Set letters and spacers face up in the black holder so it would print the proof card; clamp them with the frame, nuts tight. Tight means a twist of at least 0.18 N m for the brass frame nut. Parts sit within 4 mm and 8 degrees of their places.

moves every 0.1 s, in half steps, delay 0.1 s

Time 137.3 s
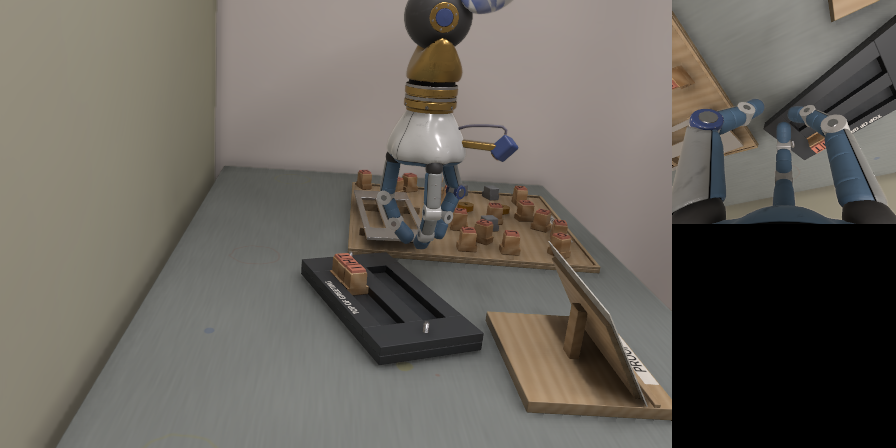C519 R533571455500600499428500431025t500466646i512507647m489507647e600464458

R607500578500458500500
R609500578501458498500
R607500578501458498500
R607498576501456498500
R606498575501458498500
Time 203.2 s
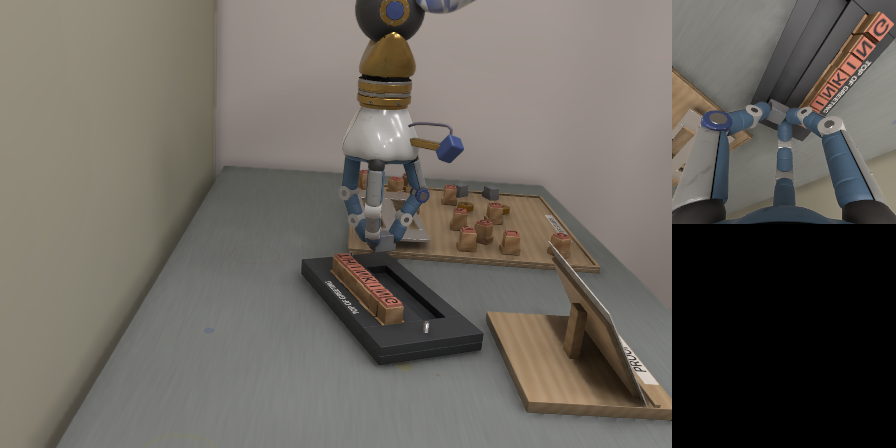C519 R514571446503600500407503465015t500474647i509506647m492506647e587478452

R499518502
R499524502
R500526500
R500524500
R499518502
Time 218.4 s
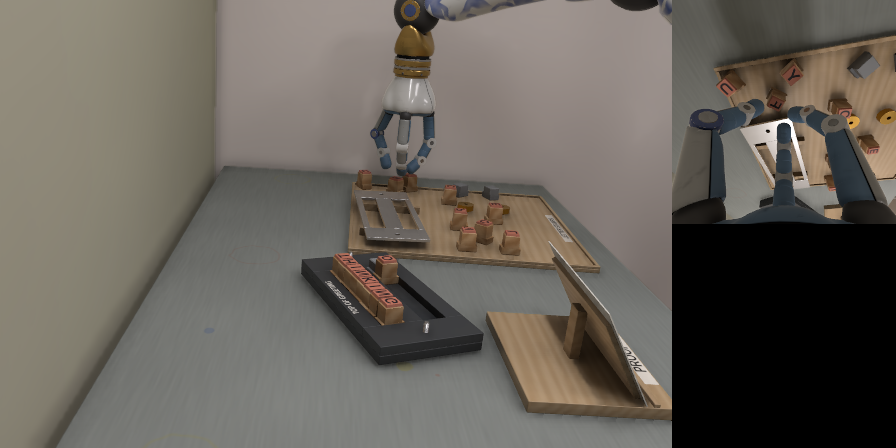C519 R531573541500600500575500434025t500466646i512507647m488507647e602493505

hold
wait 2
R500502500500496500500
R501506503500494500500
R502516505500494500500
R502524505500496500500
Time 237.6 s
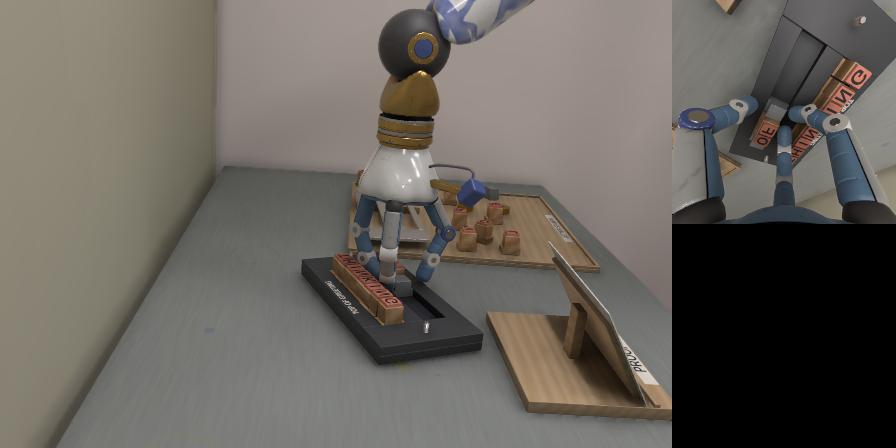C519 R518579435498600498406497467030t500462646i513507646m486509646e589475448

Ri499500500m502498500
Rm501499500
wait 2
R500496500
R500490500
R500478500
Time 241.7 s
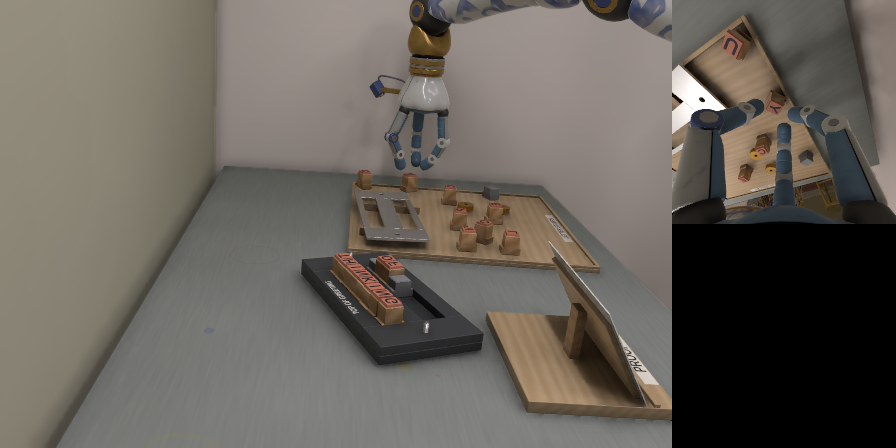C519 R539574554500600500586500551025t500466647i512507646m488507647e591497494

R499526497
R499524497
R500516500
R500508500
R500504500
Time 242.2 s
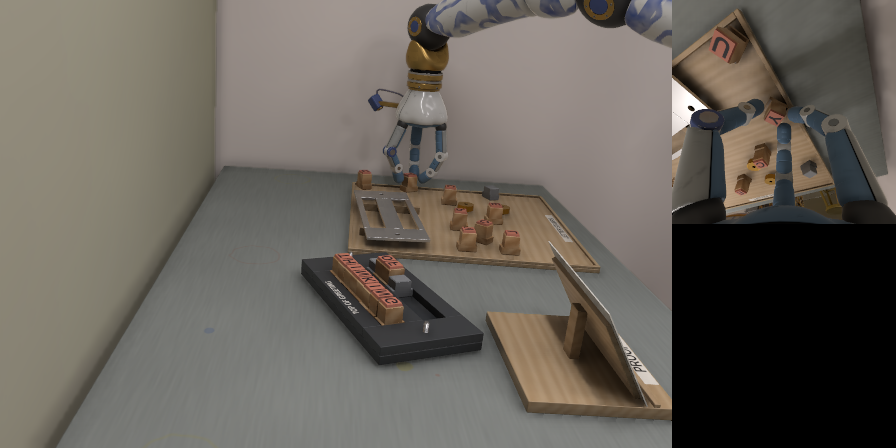C519 R538580553500600500586500551025t500466647i512507646m488507647e590499494

hold
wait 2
Rt500508500i496498500m503498500
hold
hold
Rt500503500
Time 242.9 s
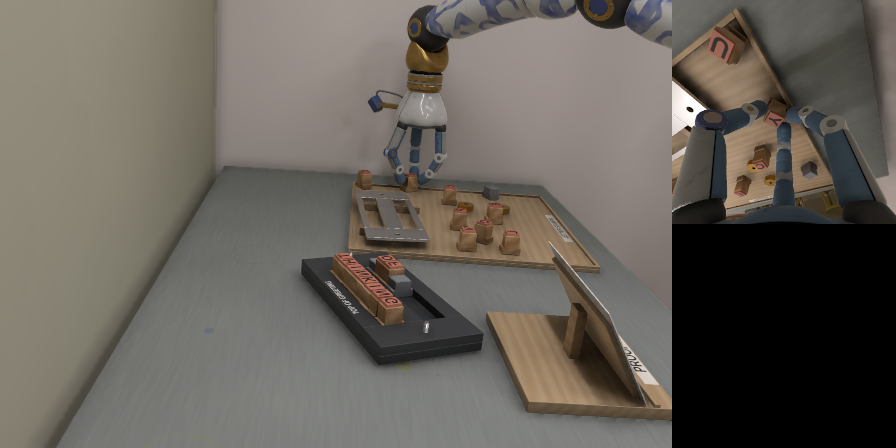C519 R538580553500600500586500551018t500472647i510506647m490506647e590499494

Rt500504500i498498500m502498500
Rt500505499m503497499
Rt500506498i497496499m504497498
Rt500506497m504496497
Rt500507496i497495497m504496497
Ri497495496m503495497
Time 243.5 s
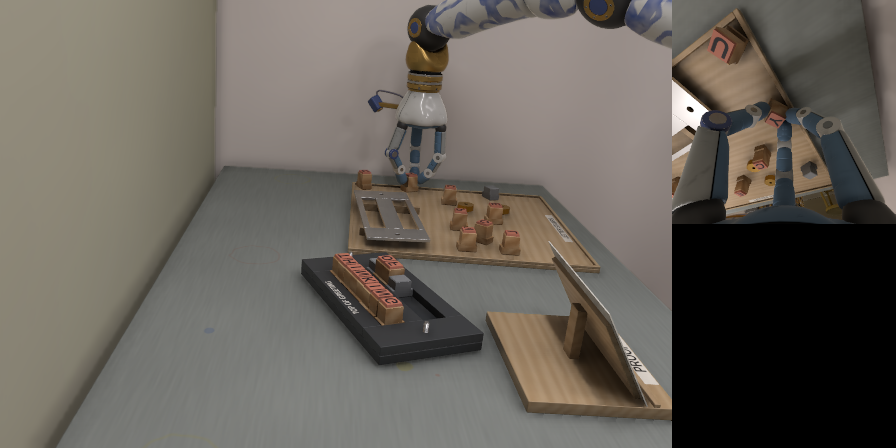C519 R538580553500600500586500551015t500473646i508505647m492505647e590499494

hold
hold
R500494500
R500486500
R500470500
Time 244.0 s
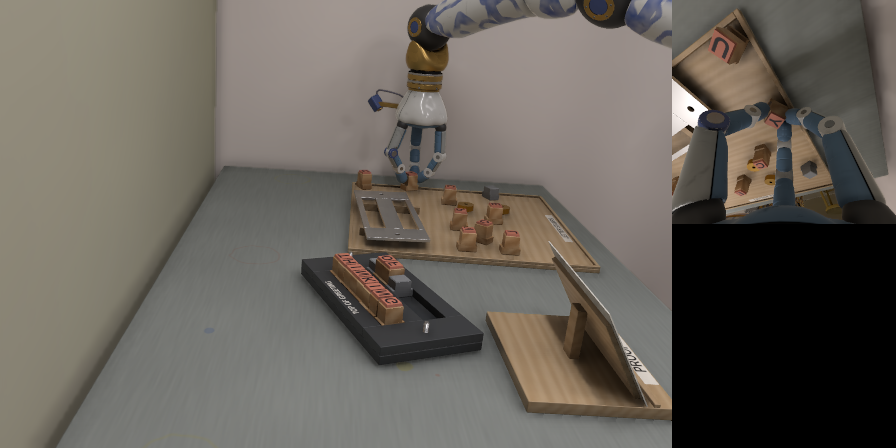C519 R538579553500600500586500551014t500473646i508505646m493505646e590498494

R501456498500498500500
R499452487500490500500
R496460468500478500500
R489474435500454500500
R485488403500432500500
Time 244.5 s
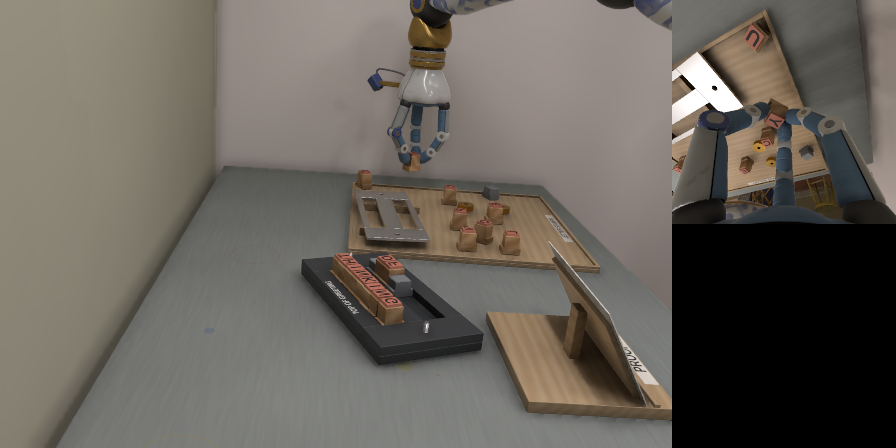C519 R537569546500600500576500565014t500473646i508505646m493505646e591489488

R483494381500420500500
R483498372500414500500
R482498370500410500500
R482500370498410499500
R482498370498410499500
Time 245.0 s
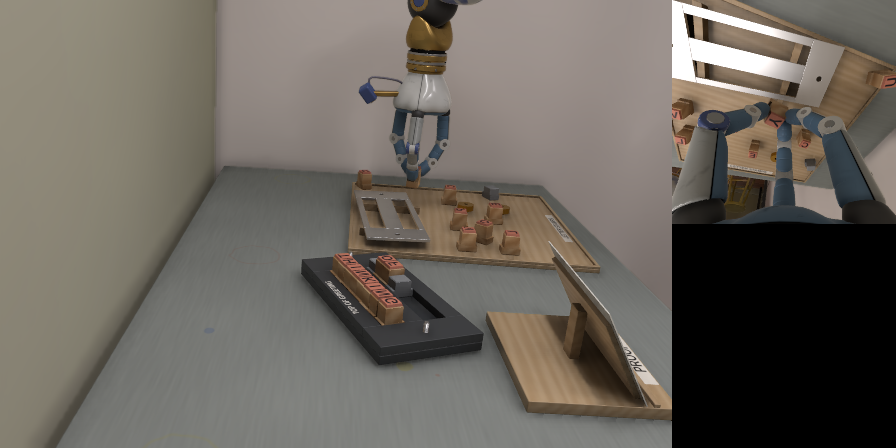C519 R533569513500600501508500600014t500473646i508505646m493505646e594474470

R481498371498410499500
R481498371498410499500
R481500371498410499500
R483500370498410499500
R483500372500410500500
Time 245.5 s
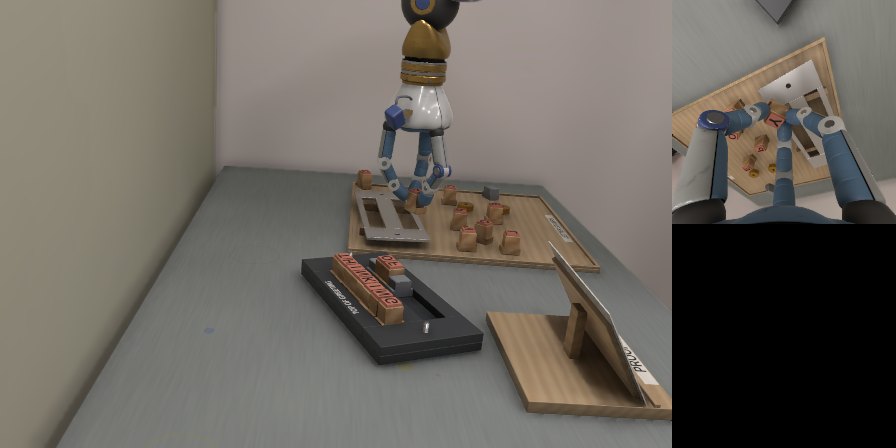C519 R528568479500600500431500573014t500473646i508505646m493505646e597468458

R483500372500410500500
R481498371498412499500
R480498373498412499500
R481500376498414499500
R485502388498422499500
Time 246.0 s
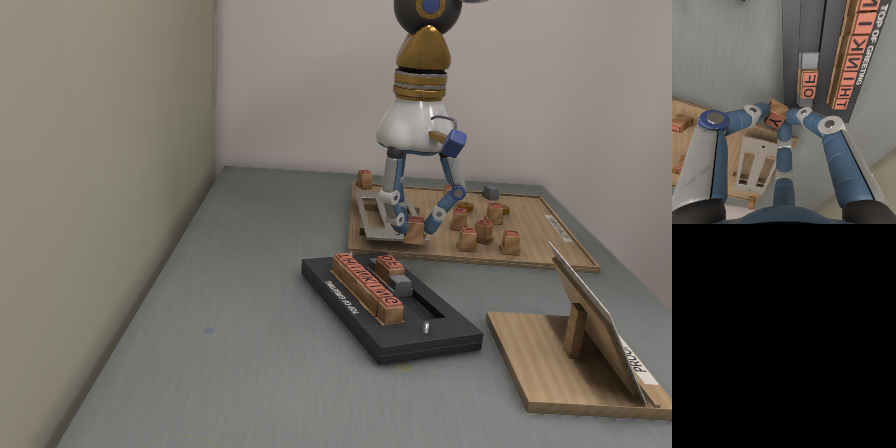C519 R523568445500600501400500500014t500473646i508505646m493505646e595469449

R487502409497436501500
R491502436497454501500
R494504461500472500500
R497502481500486500500
R499502493
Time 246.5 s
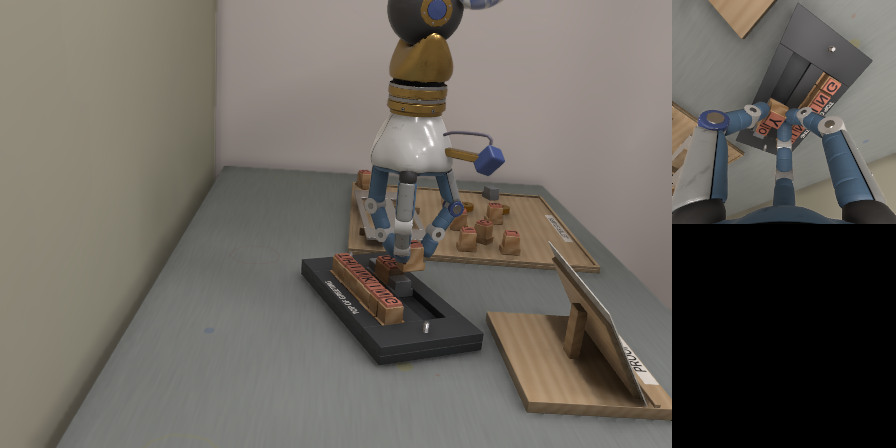C519 R521569430500600500407500462014t500473646i508505646m493505646e593472444

R500500500
hold
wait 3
R500500500502500501500
R501500498504500501500
R501506498504500501500
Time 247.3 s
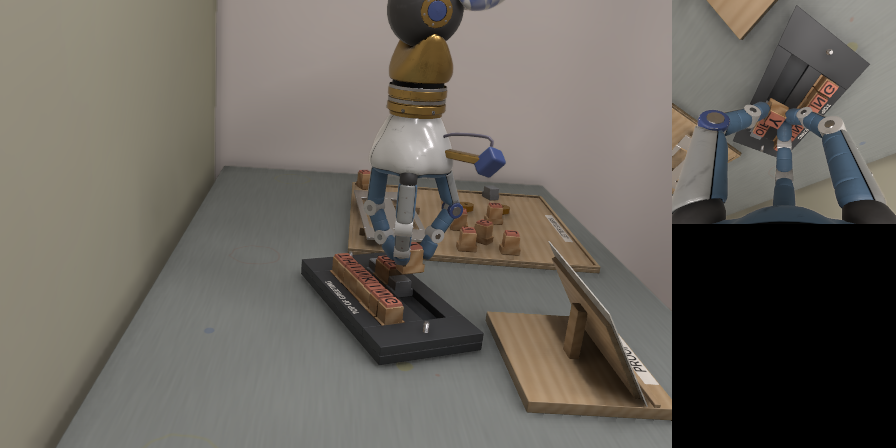C519 R521569429500600501407500462014t500473646i508505646m493505646e593471444

R501514498504500501500
R501522498
R501528498
R500528500
R501526503
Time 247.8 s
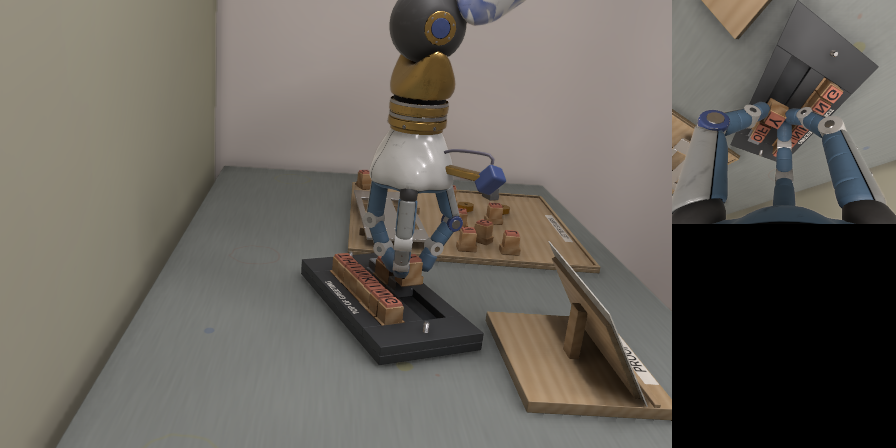C519 R521575429499600503407500463014t500473646i508505646m493505646e591474443

R501520503
R499514504
R499506504
R499502504
hold
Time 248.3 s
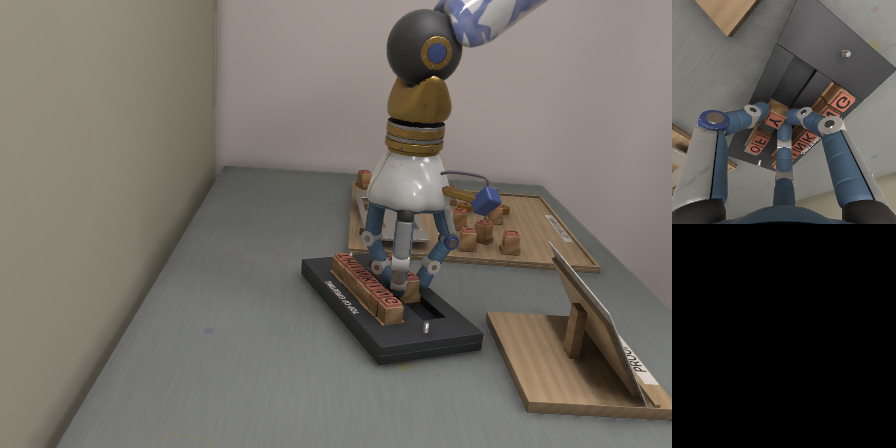C519 R521578430499600503407500463014t500473646i508505646m493505646e590475443

R499500502
hold
hold
hold
Rt500491500i506503500m495503500
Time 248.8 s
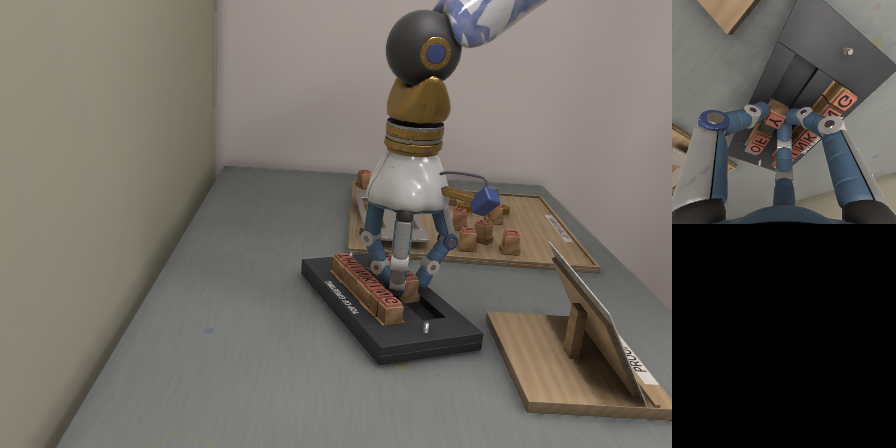C519 R521579430499600503407500463014t500473646i508505646m493505646e590475443

Rt500486499i508505499m492505499
Rt500483499i508505499
Rt500494500i503502500m496502500
Rt500504501i499499501m500499501
Rt500508502i497498502m502498502
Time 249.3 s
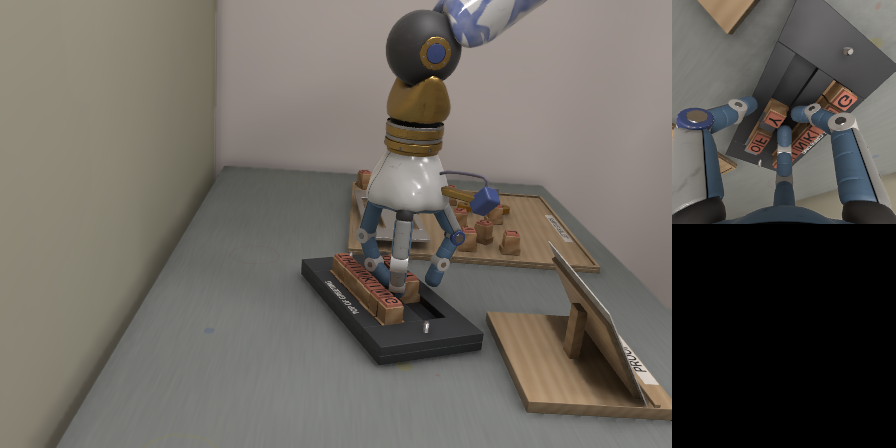C519 R521579430499600503407500463033t500460646i515509645m486509645e590475443

Rt500506501
hold
Rm501499500
Ri499499500
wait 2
R500494500
R500488500
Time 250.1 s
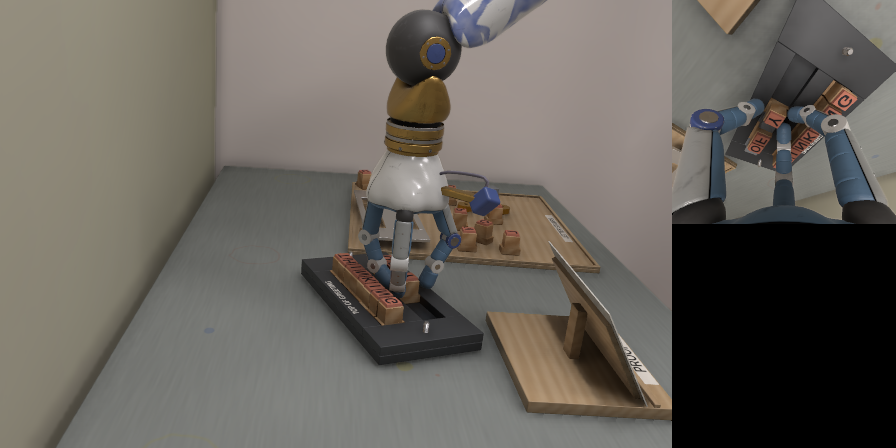C519 R521579430499600503407500463025t500466647i512507647m488507647e590475443

R500478500
R503470503500504500500
R518470514500518500500
R539476531499536502500
R568486556497562501500
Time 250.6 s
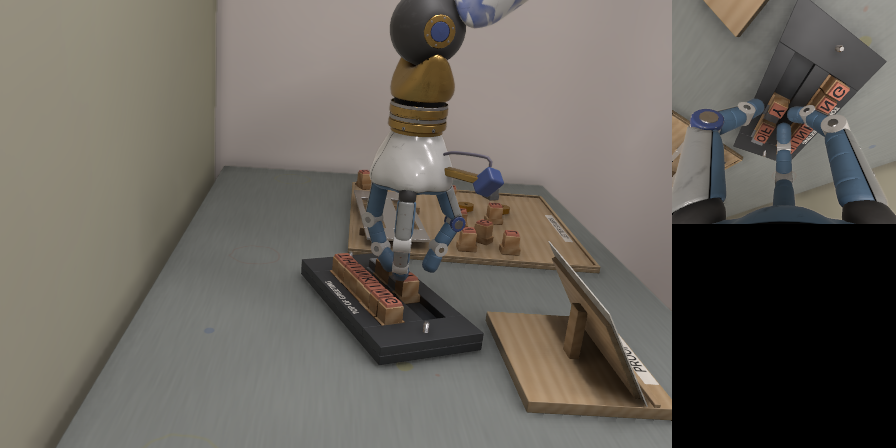C519 R523572432499600503404500471025t500466647i512507647m488507647e595469444

R591494574498586499500
R602498584498596499500
R599500581498594499500
R586500569496582499500
R565500552499562497500
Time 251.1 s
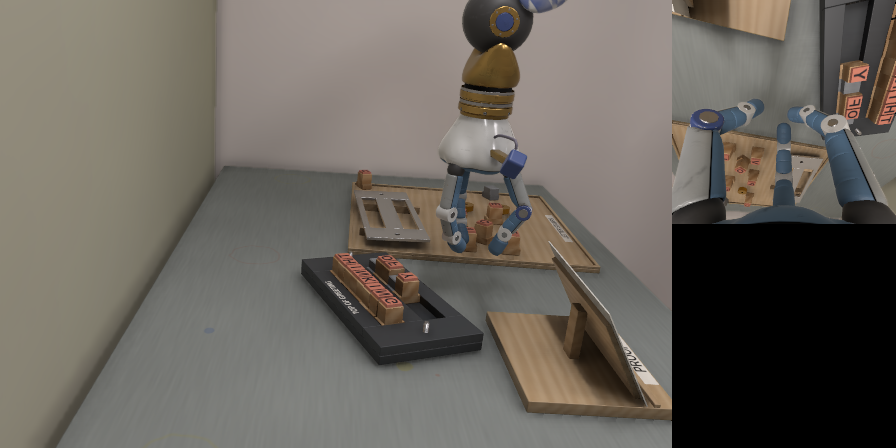C519 R546571451499600501411499546025t500466647i512507647m488507647e611456448

R539500531501538498500
R517500516501518498500
R506498507501506498500
hold
hold
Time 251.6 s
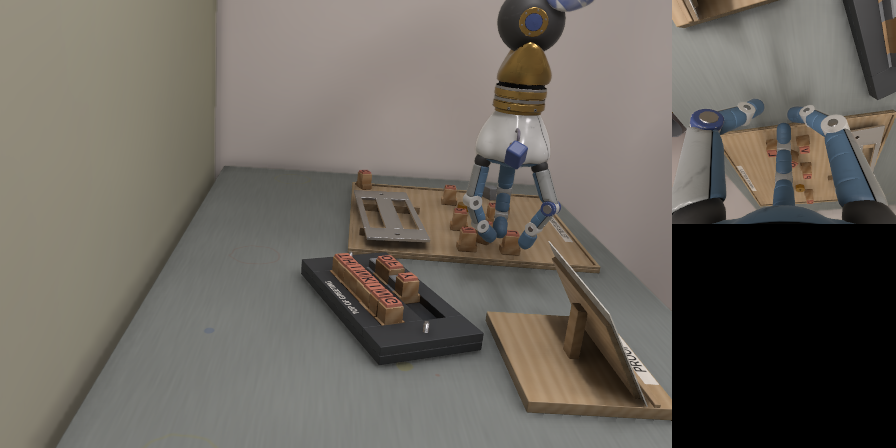C519 R554571458500600500425500566025t500466647i512507647m488507647e614454449

hold
B500499500
B500493500
R500500500 B500481500
B500468500
B500458500
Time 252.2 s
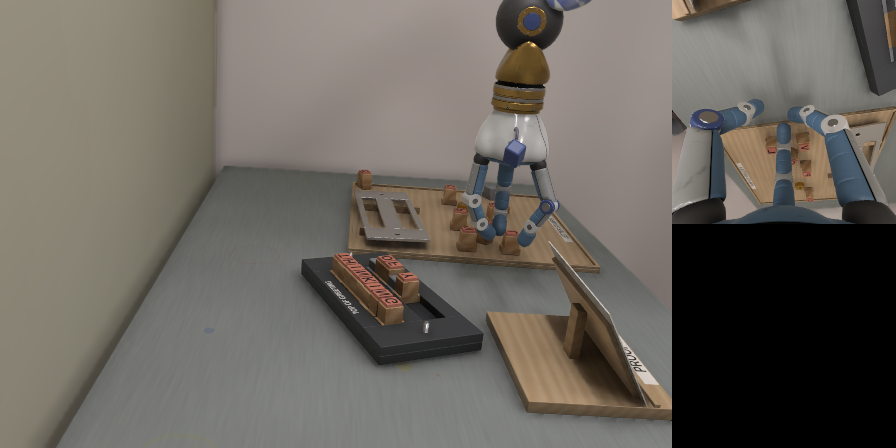C519 R554571462500600501425499566025t500466647i512507647m488507647e613454456

B500452500
B499450501
B499452501
B500459500
B500470500
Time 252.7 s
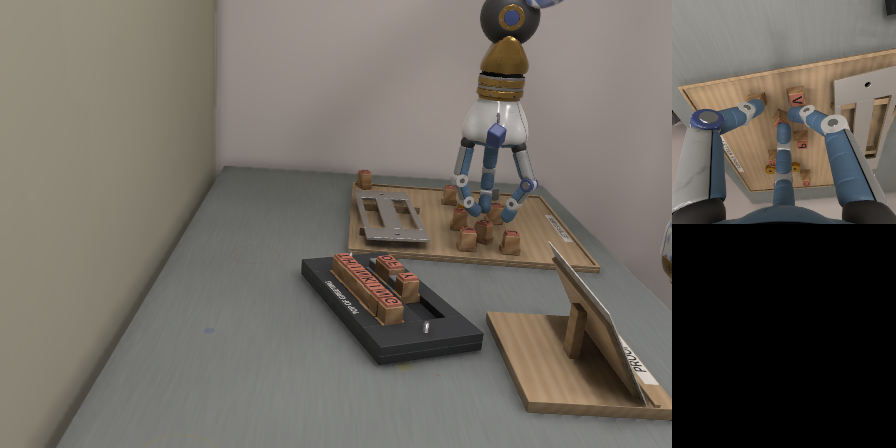C519 R554571487500600500425500566025t500466647i512507647m488507647e614454481

B500484500
hold
hold
hold
hold
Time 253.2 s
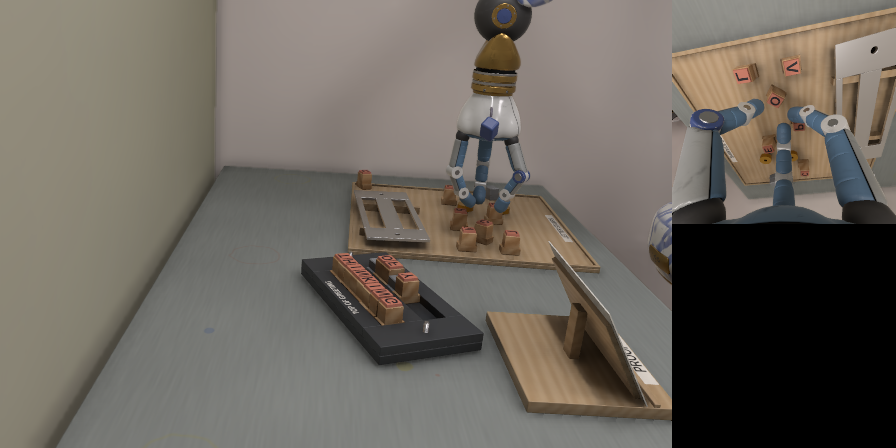C519 R554571493500600500425500566025t500466647i512507647m488507647e614454485

hold
hold
R501502498
R501508496
R500520494500502500500
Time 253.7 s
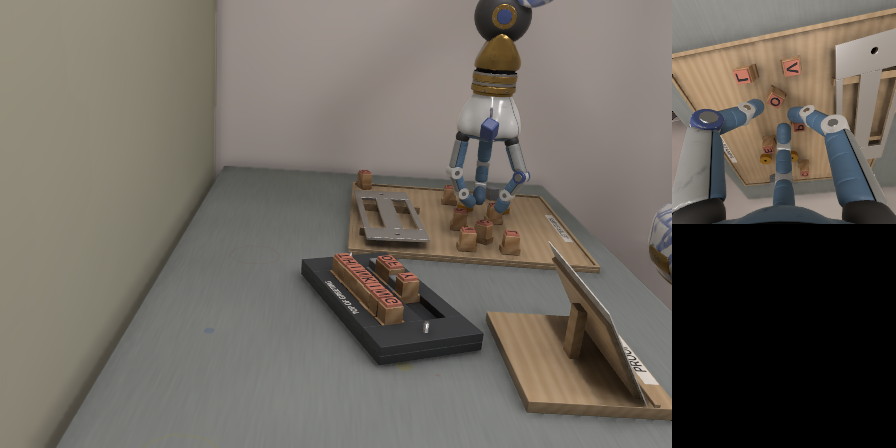C519 R554572493500600500425500566025t500466647i512507647m488507647e613454485

R500530496
R501532498
R502530501
R500520500
R500512500
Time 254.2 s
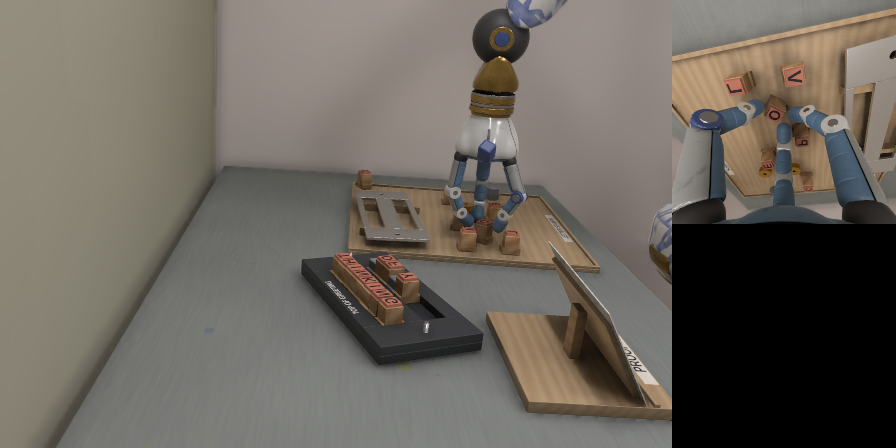C519 R554579492500600500425500567025t500466647i512507647m488507647e609457484

hold
hold
hold
Rt500508500i497498500m504498500
hold
hold
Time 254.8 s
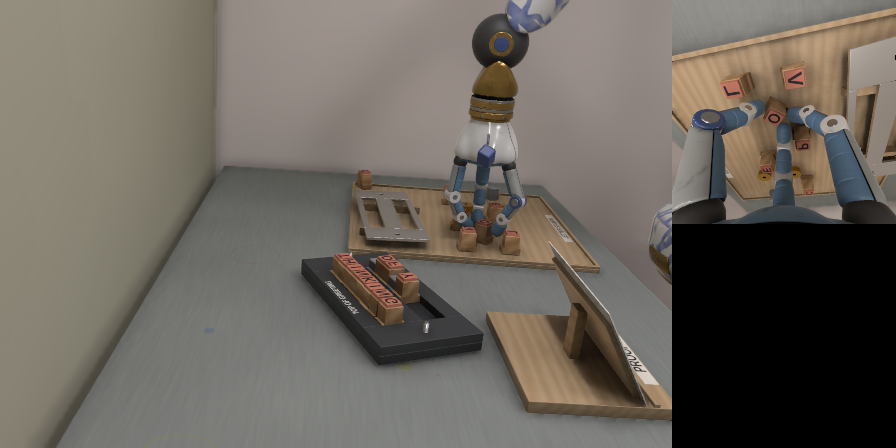C519 R554580492500600500425500567019t500471647i510506647m490506647e608457484

Rt500503500
Rt500504499i497499499m502498499
Rt500505499i496498499m503497498
Rt500506499
Rt500507498i496497499m503496498
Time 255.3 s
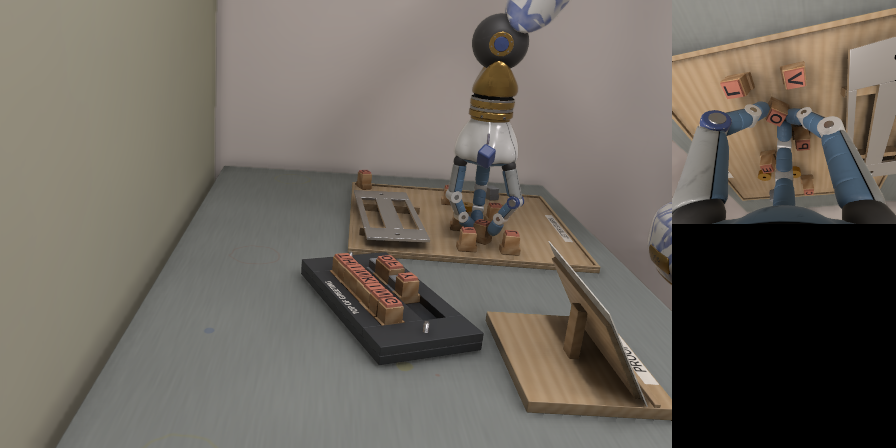C519 R554580492500600500425500567015t500473647i508506647m491506647e608457484

Rt500507497i498496498m503495497
hold
hold
hold
R500494500
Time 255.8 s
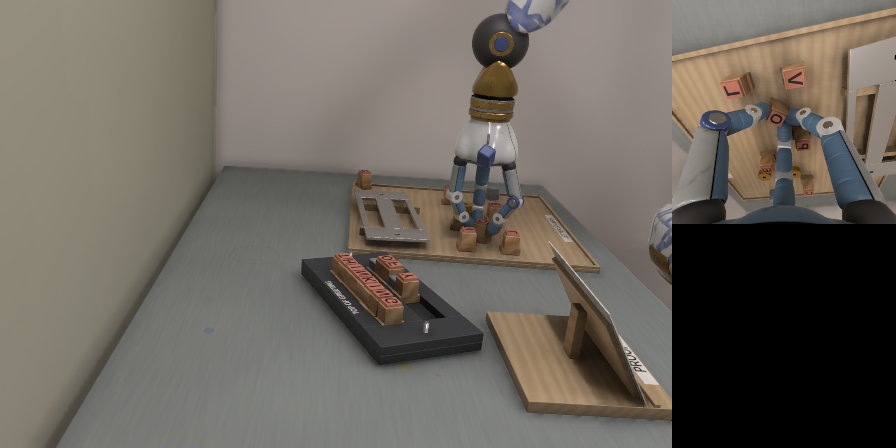C519 R554580492500600500425500567014t500474646i508505647m492506646e608457484

R500486500
R500468500
R499454497
R493454484498494499500
R484462465498484499500
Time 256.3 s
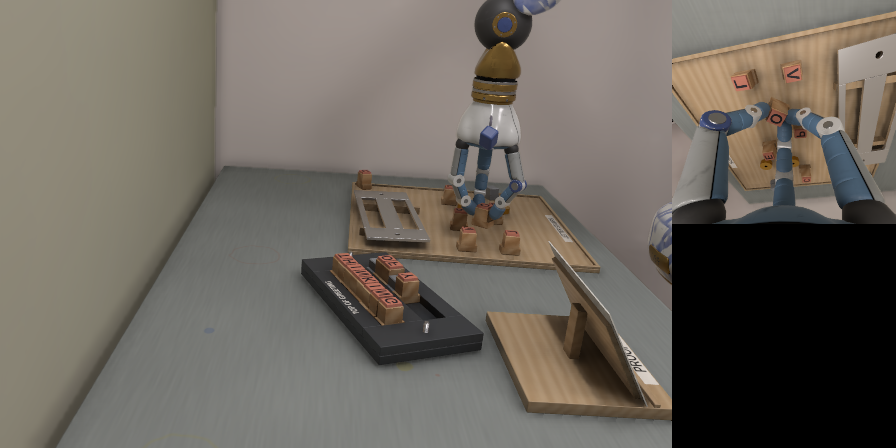C519 R554572491500600500424500565014t500474646i508505647m492506646e613454484

R466476435500468500500
R454490406500454500500
R446498388500446500500
R443500380500442500500
R442500377500440500500
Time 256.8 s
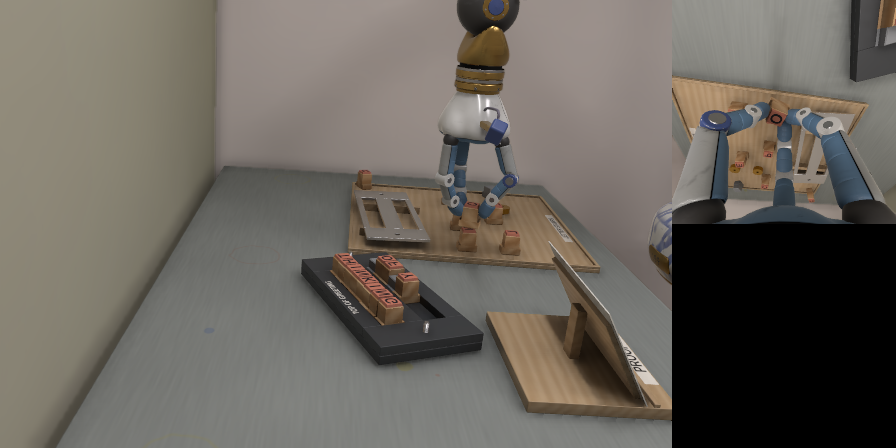C519 R542568466500600500405500530014t500474646i508505647m492506646e607459477

R442502377500442500500
R444502378497442501500
R445500381497444501500
R448500393497448501500
R457502409499456502500
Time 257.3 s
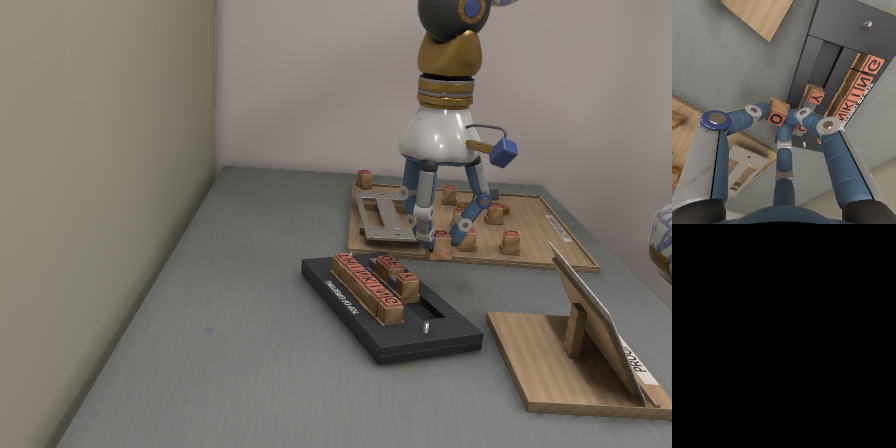C519 R528568435501600501402501479014t500474646i508505647m492506646e595473465

R467504437499468502500
R482504460497480501500
R490502481
R496500494499498502500
hold
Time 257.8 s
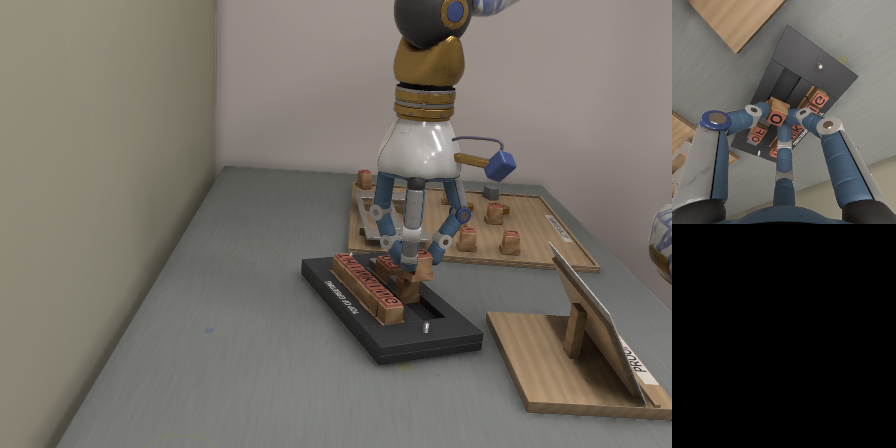C519 R523569425500600500407500463014t500474646i508505647m492506646e591480460

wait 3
R500500500
hold
hold
R501500503500504500500
R500500504498508499500
R500506504498508499500
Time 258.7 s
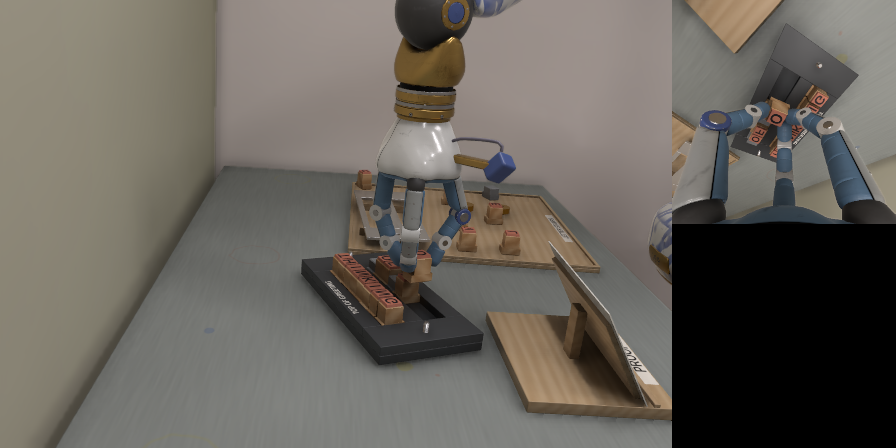C519 R523569425500600500406500465014t500474646i508505647m492506646e591480461

R500514504499508497500
R501522503
R499526502500502500500
R500528500
R500524500
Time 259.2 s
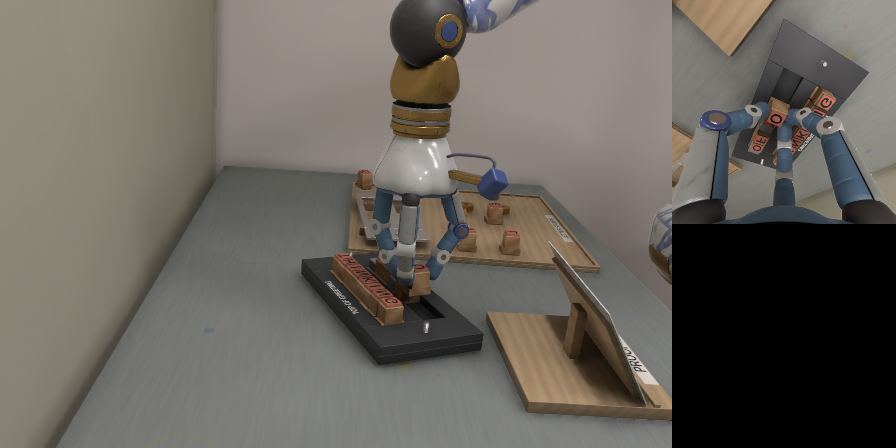C519 R523575426501600499405501469014t500474646i508505647m492506646e589482461

R499520502
R499514504
R499508504
R499502504
hold
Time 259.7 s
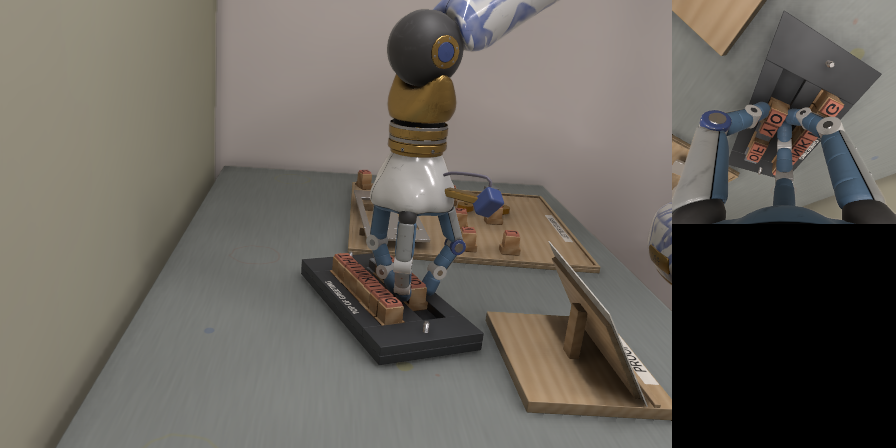C519 R522578427501600499405501469014t500474646i508505647m492506646e589484461

hold
hold
Rt500488500i506503500m494503500
Rt500483499i508505499m492505499
Rt500483498m492505499
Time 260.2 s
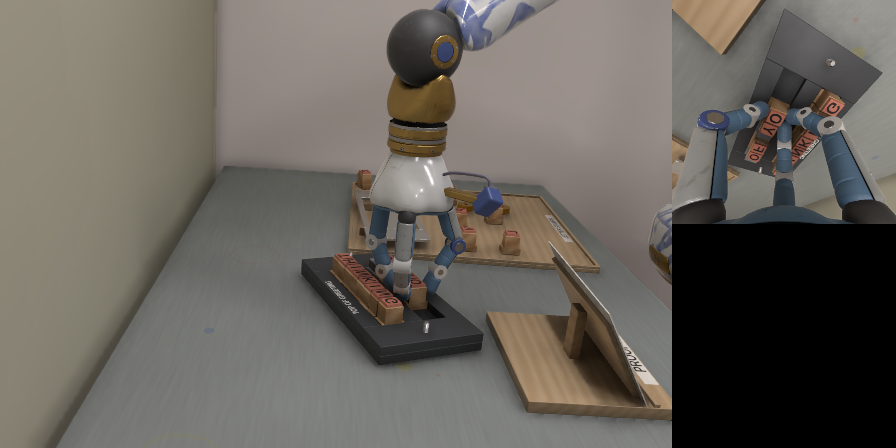C519 R522578427501600499405501469025t500465646i511507646m488507646e589484461

R502500501t500495499i503502500m497502500
Rt500505501i499499501m501499501
Rt500508501m503497501
Rt500506501i498498501
Rt500503500
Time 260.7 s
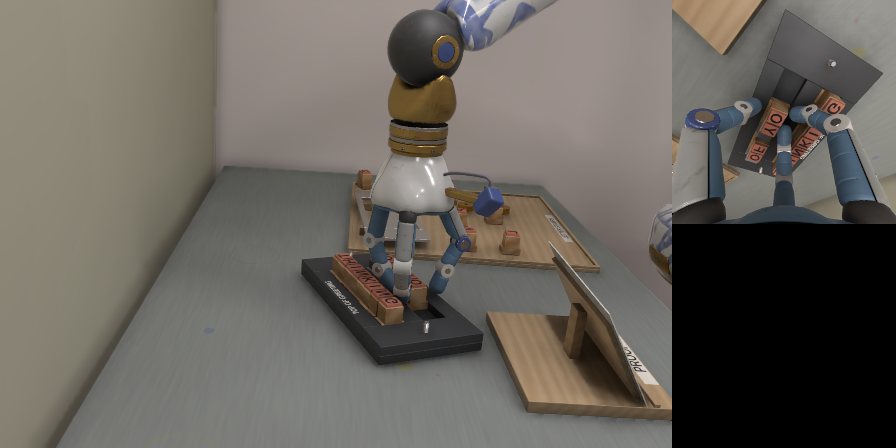C519 R522578427501600499405501469028t500464646i513508647m487508646e589484461

Ri499499500
Rt500501500m501499500
hold
hold
R500496500m501499501
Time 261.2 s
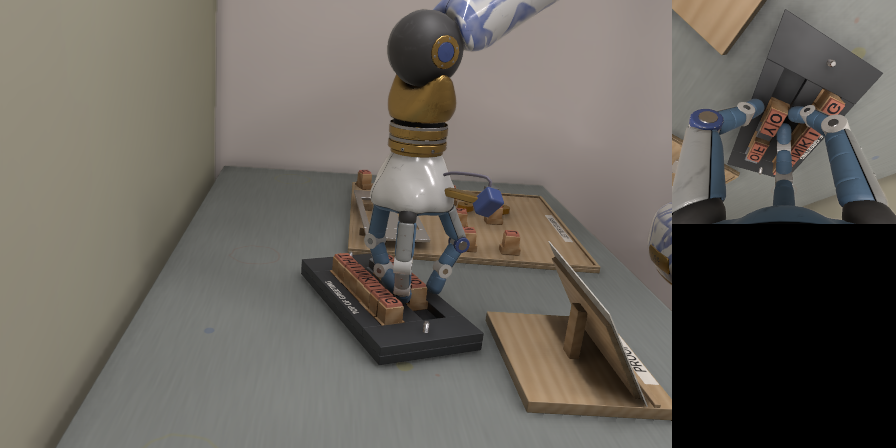C519 R522578427501600499405501469025t500466646i512507647m488507646e589484461

R500490500m502499501
R500480500m501499501
R500472504500498500500m500500499
R498470521500492500500
R497474544500484500500
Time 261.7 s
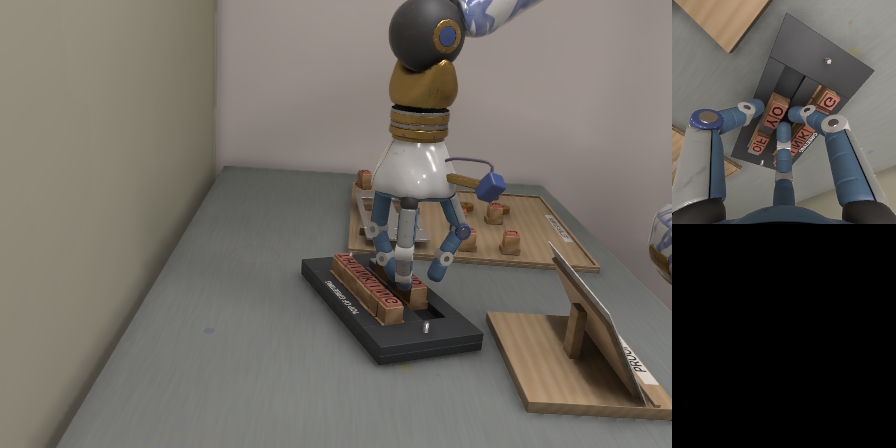C519 R522573428501600499406500466024t500466646i512507647m489506646e590481462

R497486581500470500500
R495494613500456500500
R494498631498448499500
R496498639498446499500
R496500639499444502500
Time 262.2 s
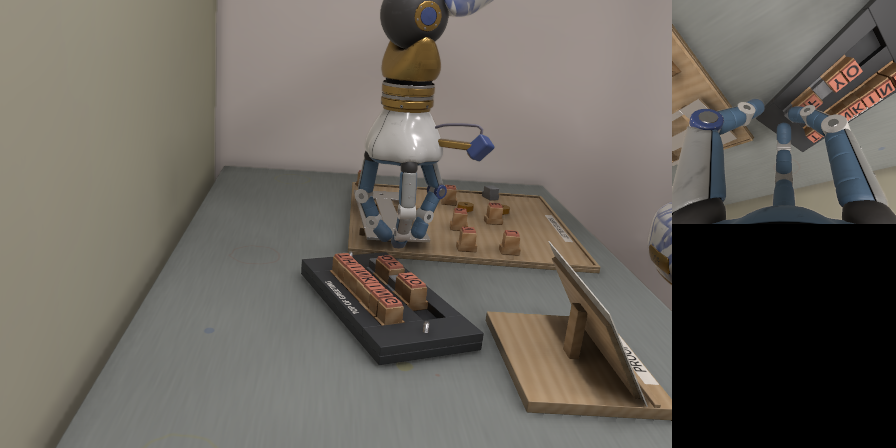C519 R521571457501600499425500433025t500466646i512507647m488507646e591474480

R496500639499444502500
R494500638500446500500
R494500638502446501500
R495500636502446501500
R495498636500446500500
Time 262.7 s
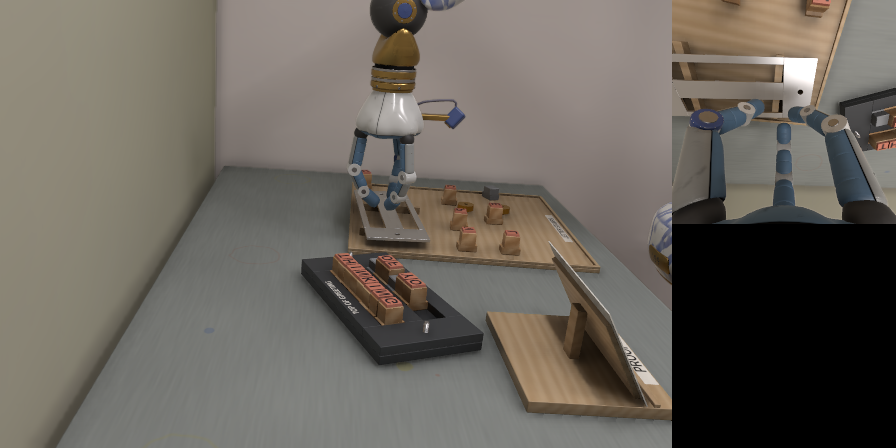C519 R519571490500600499462499407025t500466646i512507647m488507646e592473496

R494500638500444500500
R496500639499444502500
R496500639501446503500
R495500636501446503500
R494502623502450501500
